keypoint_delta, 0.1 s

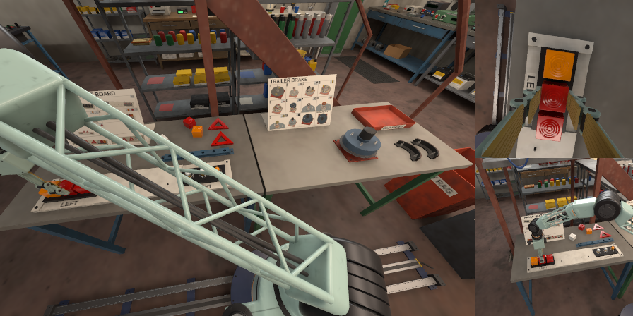R -745 601 347, -1 100 0, -15 0 99, 55. Base. Camera 675, 0 77 64, 100 0 0

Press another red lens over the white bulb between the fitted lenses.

R500498500499500509501500491 B500500500
